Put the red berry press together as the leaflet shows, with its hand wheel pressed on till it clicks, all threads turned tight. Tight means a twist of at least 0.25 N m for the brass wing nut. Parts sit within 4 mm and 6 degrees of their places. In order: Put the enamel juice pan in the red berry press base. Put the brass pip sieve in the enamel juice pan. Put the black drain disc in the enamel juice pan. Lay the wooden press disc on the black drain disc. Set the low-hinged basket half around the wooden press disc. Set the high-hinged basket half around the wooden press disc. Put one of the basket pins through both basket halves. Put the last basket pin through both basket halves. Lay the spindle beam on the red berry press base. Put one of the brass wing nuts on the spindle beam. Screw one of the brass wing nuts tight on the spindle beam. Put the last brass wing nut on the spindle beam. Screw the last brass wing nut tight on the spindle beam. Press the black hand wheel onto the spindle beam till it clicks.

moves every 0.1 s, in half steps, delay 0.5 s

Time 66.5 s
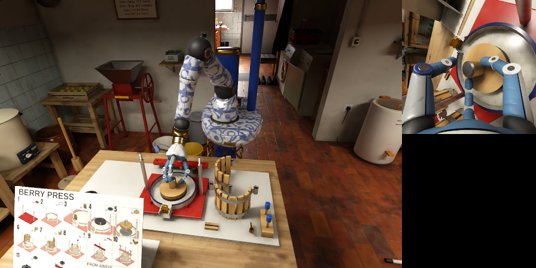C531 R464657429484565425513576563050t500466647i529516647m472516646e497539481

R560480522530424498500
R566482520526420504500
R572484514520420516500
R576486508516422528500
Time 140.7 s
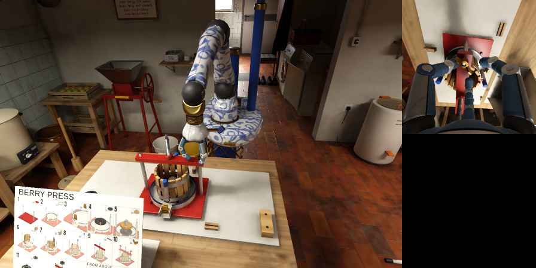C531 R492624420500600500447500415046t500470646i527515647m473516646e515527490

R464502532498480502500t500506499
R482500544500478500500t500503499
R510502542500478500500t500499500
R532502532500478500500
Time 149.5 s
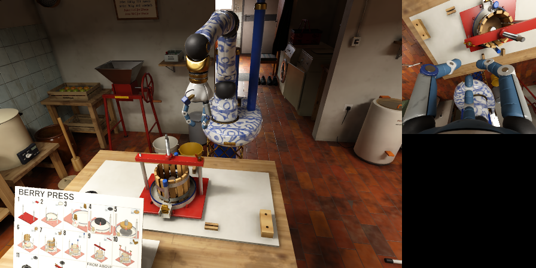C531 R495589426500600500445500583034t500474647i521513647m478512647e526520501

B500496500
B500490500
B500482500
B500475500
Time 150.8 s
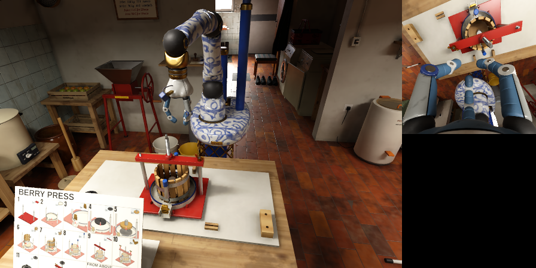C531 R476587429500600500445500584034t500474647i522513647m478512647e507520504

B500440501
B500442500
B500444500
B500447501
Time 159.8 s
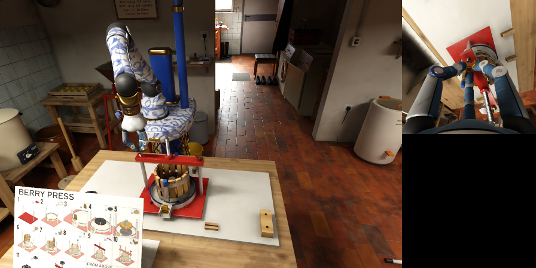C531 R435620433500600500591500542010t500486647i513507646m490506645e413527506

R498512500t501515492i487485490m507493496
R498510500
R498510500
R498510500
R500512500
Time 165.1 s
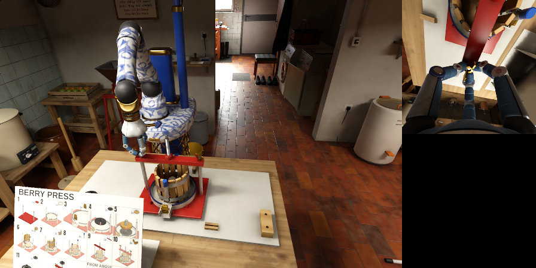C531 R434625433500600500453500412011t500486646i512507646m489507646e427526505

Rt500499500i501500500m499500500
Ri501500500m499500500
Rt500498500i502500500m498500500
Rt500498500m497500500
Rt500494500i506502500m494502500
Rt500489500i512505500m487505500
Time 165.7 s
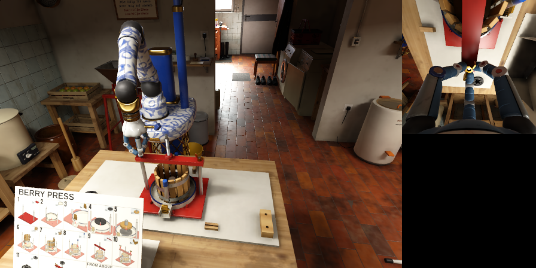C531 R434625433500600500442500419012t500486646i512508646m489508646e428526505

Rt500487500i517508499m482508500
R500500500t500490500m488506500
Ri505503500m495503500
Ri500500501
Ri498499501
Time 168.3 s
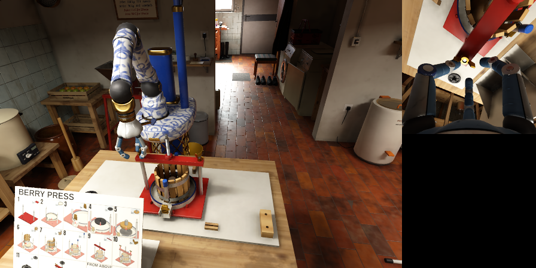C531 R432624430501600500496500400044t500473646i527516647m472516646e424527503

R460502494498470500500t500506499e472502500
R460502518498470500500t500504499
R474502536498468500500
R500502546500468500500
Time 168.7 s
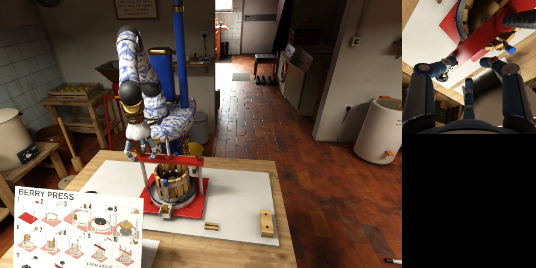C531 R439624425500600500519500402050t500464648i527516647m472516646e425530498

R522500546500468500500t500495501
R542500530500468500500t500494501
R550500514502470500500t500495501
R546500490500470500500
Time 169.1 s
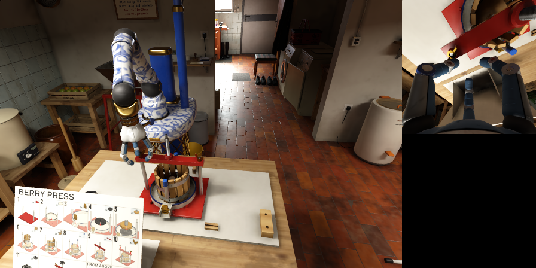C531 R434624423500600500539500408044t500473646i527516647m472516646e421531498

R534500472500470500500
R512500464500470500500t500503500
R490500466500470500500t500505499
R468500478498470500500t500506499
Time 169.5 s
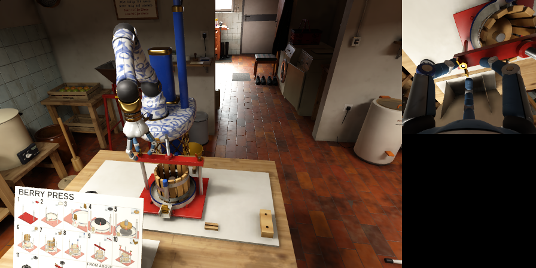C531 R437625431500600500560500420046t500469646i527516647m472516646e421527503

R458502496498470500500t500504499
R462502520500470500500t500502500
R474502540500468500500t500498501
R494500550500468500500t500495502
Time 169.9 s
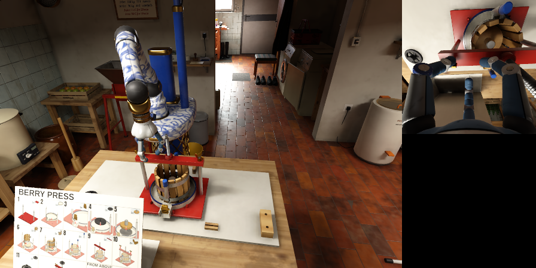C531 R444625428500600501576500435050t500464647i527516647m472516646e423530499

R516500550500470500500t500493502
R536502538500470500500t500493502
R546500518500470500500
R540500494502470500500
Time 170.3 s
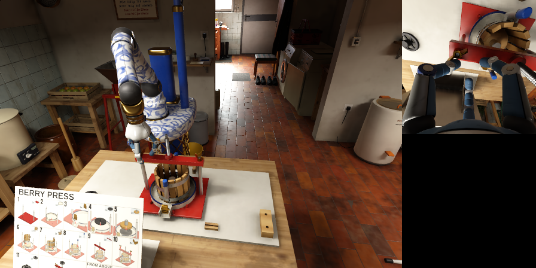C531 R438625427500600500588500453043t500475645i527516647m472516646e419531499

R528502476502470500500t500503499
R508500466500470498500t500505498
R486500462498470498500t500506498
R466502476498468500500
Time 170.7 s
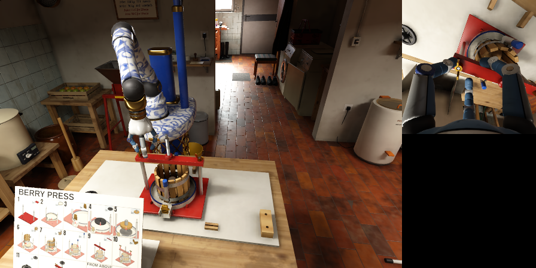C531 R440625435500600500597500474049t500466648i527516647m472516646e419526505

R456502498500468500500t500501500
R460500524500470500500t500497501
R470502536500472500500t500495502
R486502516500482500500t500494502
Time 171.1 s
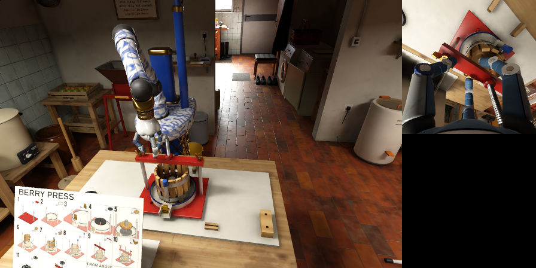C531 R446625433500600501600500496049t500466647i527516647m472516646e419529501

R496502492t500493502
R500502486t500493502
Rt500498501
R500500500t500501500
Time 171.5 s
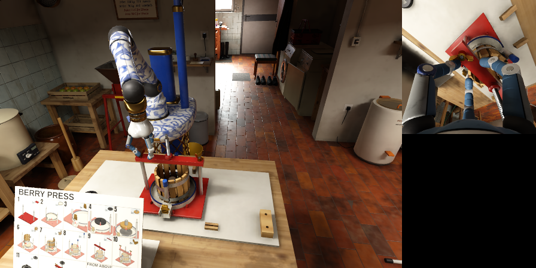C531 R439625432500600500598500518043t500474645i527516647m472516646e415529502

hold
hold
hold
R498498500500506500500t500506500i495497500m504498501
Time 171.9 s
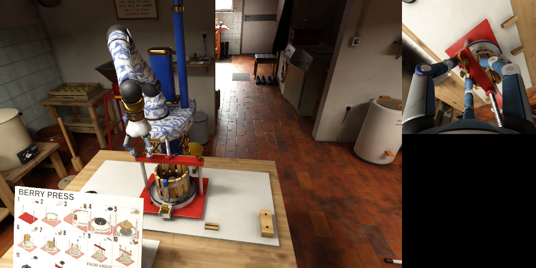C531 R438625432500600500597500526048t500468647i527516647m472516646e414529502

R496500496500518500500i491495500m509495501
R494500494500526500500t500506500i496497500
R494500494500528500500t500506500i495497500m505497500
R494500496500528500500t500503499i497498499m503498499
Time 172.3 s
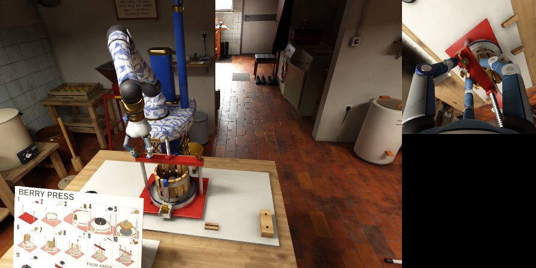C531 R438625432500600500597500526047t500468647i527516647m472516646e414529502

R494500498500528500500t500507498i491495497m507496497
R492500500500530500500t500502499i498499499m503498499
R492500500500528500500t500506498i494497497m507496497
R492500500500546500500t500499501i502501501m498501501
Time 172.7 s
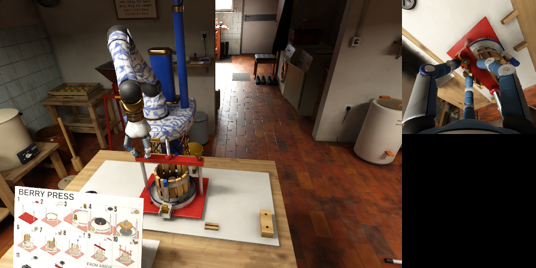C531 R437625431500600500599500515034t500474647i521512647m479513647e415529502

R490500498500580500500
R488500500500606500500i503502502
R488500502500614500500t500498501
R490500504500614500500i500501501
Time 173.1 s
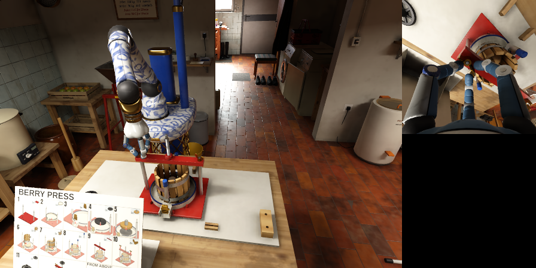C531 R436625431500600500600500494021t500480646i516509645m484509645e416529502

R492500506500614500500t500498501i500501501
R492500508500616500500
R494500510500616500500t500498501i499500500
R498500510500602500500
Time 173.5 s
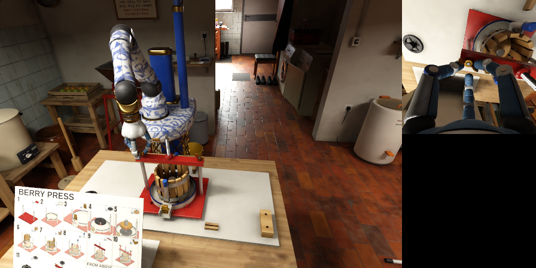C531 R434625430500600500583500445024t500481646i518510646m483510646e419528502

R500500508500580500500i498499499
R500500506500564500500e502498504
R502500504500558500500t500497501
R502500504500558500500i497499499
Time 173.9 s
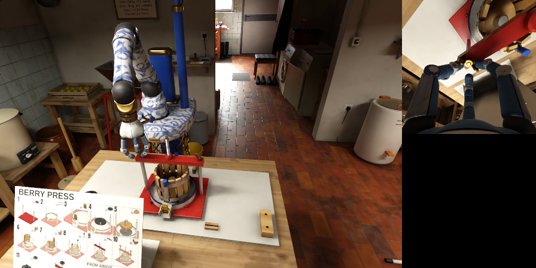C531 R432625431500600500515500401026t500480646i519511647m483510646e423527504

R504500504500556500500
R506500504500556500500i495500498
R506500504500558500500
R506500502498558500500t500497500
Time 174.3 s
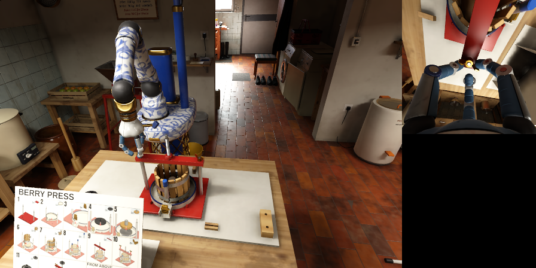C531 R431625433500600500454500411025t500480647i520511647m483510646e425526505

R508500502498558500500i492500497
R508500500500550500500i491501497
R506500496500536500500t500496501i489501497
R506500494500526500500t500497501i490501497m501500500
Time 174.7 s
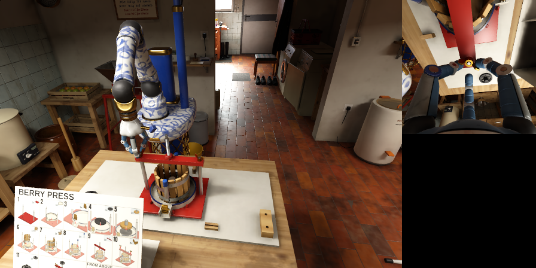C531 R431625434500600500422500437026t500480647i521510648m483510646e427525506

R500500498500494500500t500503499i487498496m506496497
Rt500508497i482495493m512493494
Rt500510496i480493492m513492493
hold
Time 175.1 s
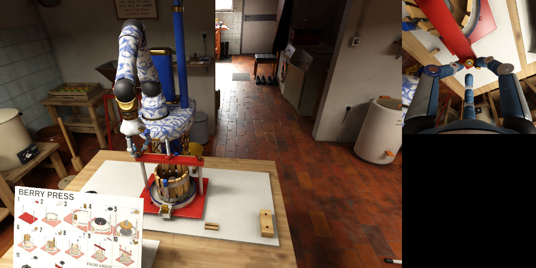C531 R432625436500600500404500472028t500481646i525510647m483510646e429525507

Ri481492492m505497498
R500500500502504500500t500501500i487496495m497502502
R502500498502516500500t500498501i490497496m494504504
R502500496502522500500t500496502i492499498m492505505
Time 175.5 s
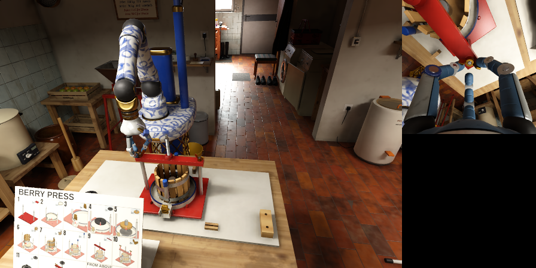C531 R432625436500600499404500474022t500482645i523510647m487507644e429524508

R502500496500516500500t500495502i492500498m493504504
Ri492501498m495503502
Rt500495502m496502501
Rt500494502i492502498
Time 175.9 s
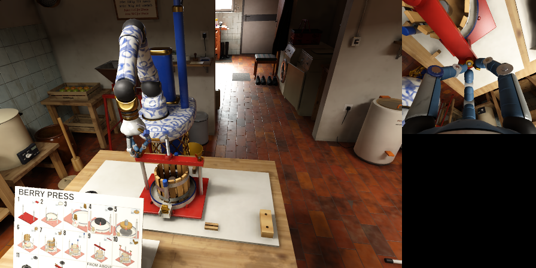C531 R432625435500600500403500474011t500488643i522509647m496502640e429525507

R502500494502498500500m498501501
R504500494502480500500i493502499
R504494494500468500500m499501501
R504476496500478500500
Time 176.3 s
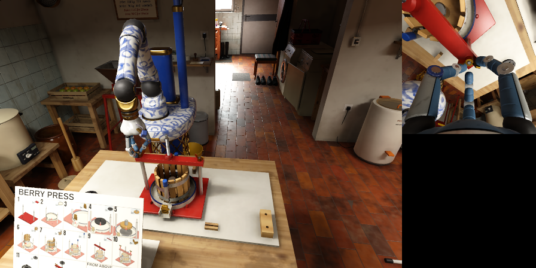C531 R432625436500600500401500483020t500487644i525508647m488507645e430525507

R504460498500486500500t500495502
R500466496500472500500m499500500
R496482494500454502500t500497501i498500500m498501501
R496494492500446500500t500498501
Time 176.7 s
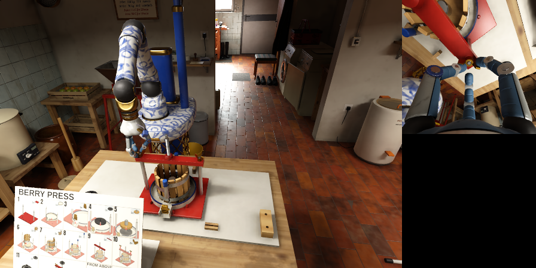C531 R432625435500600501404501474021t500486644i523509647m485509646e430525507

R498498494500450500500
R498500498500470500500
hold
hold
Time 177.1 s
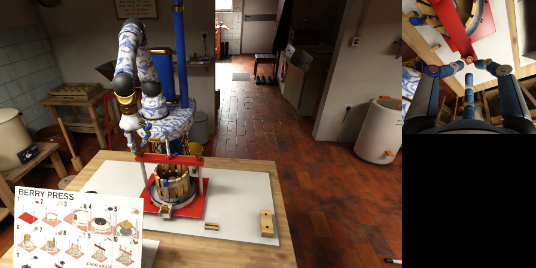C531 R432619435500600501410500456023t500481646i519510646m484509646e429524509

R500500500500484500500
R498500498500466500500
R498500498500458500500
R498500498500458500500
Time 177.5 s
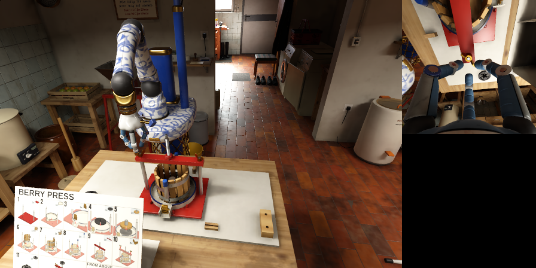C531 R431619434500600500427500432025t500479647i518510647m483510647e428524508

R498502498500458500500
R498508498500462500500
R500520500500476500500
R500530500
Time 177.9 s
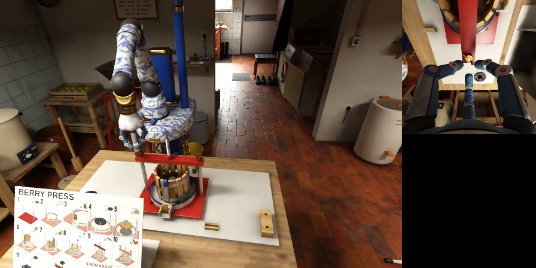C531 R431619433500600500438500421025t500479647i518510647m483510647e427524508

R500526500
R500516500
R500508500
hold
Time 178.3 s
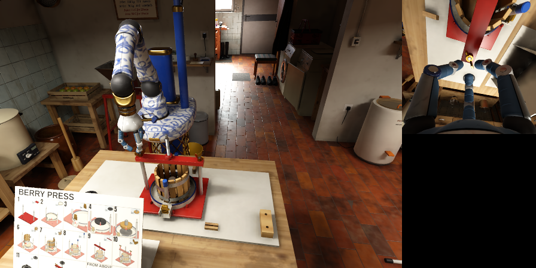C531 R431620433500600500463500407025t500479647i518510647m483510647e426525507

hold
hold
R500498504498526500500
R500498506500570500500
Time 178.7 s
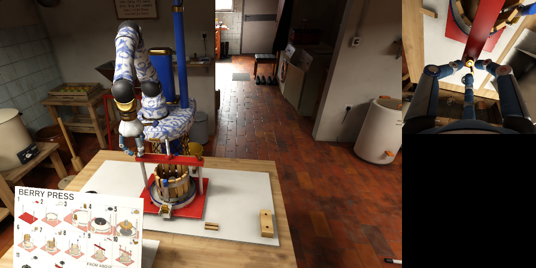C531 R431625433500600500464500407025t500479647i518510647m483510647e425526505

R502500510500602498500
R504500510500614500500
R504500508500614500500
R506500508500614500500
R508500506500614500500
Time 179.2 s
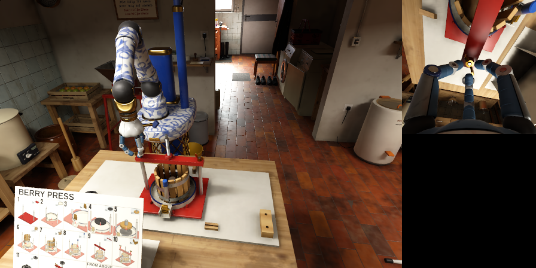C531 R431625433500600500458500409025t500479647i518510647m483510647e426526506

R510500498500616500500i492500498
R498502496500486500500i487501498
Ri483502497
Ri483501496
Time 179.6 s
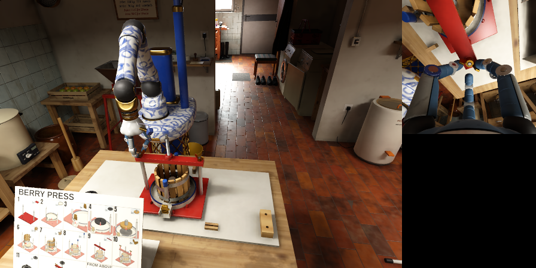C531 R432625435500600500406500465026t500479647i521510647m483510647e430525507

Rt500499500i486502496
Ri485502496
Ri484502496
R500500500502508500500i483502495
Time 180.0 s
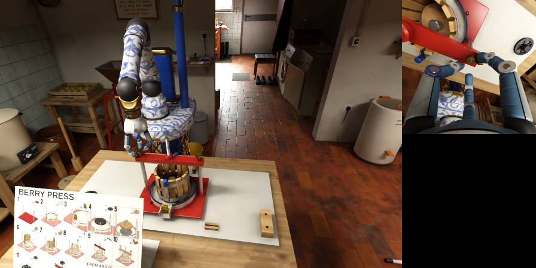C531 R433625437500600500401500512030t500481646i529508648m483510647e433524509

R500500498502514500500i482503495
R500500496500512500500i481503494
R500500496500508500500i480503494
Ri479503494
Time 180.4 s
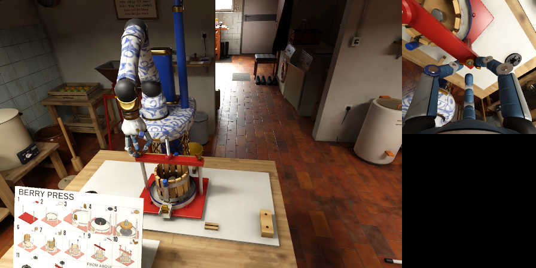C531 R432625436500600500400500498028t500479646i524508648m483510647e432524508

Ri478503493
R498500496500500500500t500496501i479504493m497501500
R496500496500478500500t500489501i483507494m492504500
R494496494500458500500t500486500i485509493m492505499
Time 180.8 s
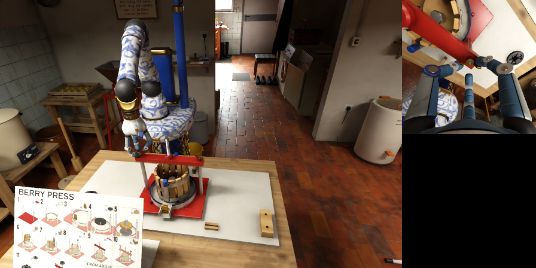C531 R433625436500600501400500503028t500480646i524508648m483510647e432524508

R494474496500464500500t500485500i487511493
R490450502t500489500i491509495m497502500
R462454512t500498500i493507496
R428478514500504500500t500504500i506500502
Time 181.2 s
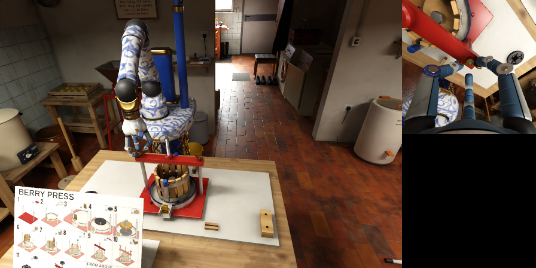C531 R433625436500600500400500503028t500480646i524509648m482510647e432525508

R408512508502504500500t500506500i513496505
R404534500502504500500t500505500i513494505
R410552490500504500500i509496503
R414562484
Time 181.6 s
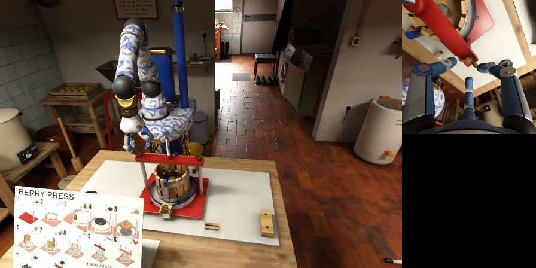C531 R431621435500600500402500480042t500465646i513519642m475515646e431524509

R418566482500504502500
R420566480
R420566478498504502500
R420568480
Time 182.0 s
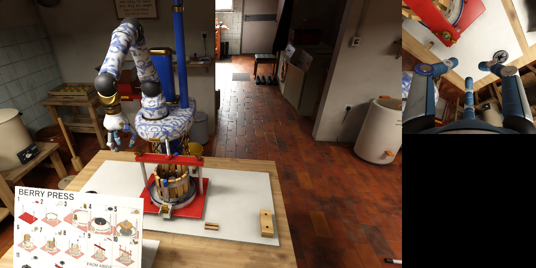C531 R414621437500600501402501483043t500469646i522517645m474515647e426524509

R422570480498504500500
R424570478
R430572480
R440572482500502502500
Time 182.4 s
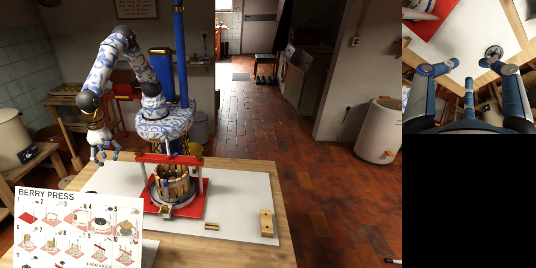C531 R397635433500600501401500485043t500470646i525515646m474515647e418531499

R460564488
R480554494498502500500
R494532498
hold
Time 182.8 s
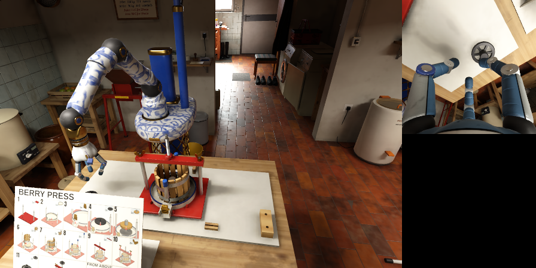C531 R380649429501600501401501488043t500470646i526515646m474515647e409541489

hold
hold
R496520500
R492542498500498502500
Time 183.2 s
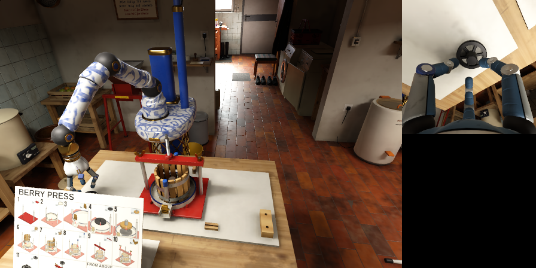C531 R371663426500600501401501489043t500470646i526515646m474515647e402552483

R492546498
R496536498
R500520500
hold
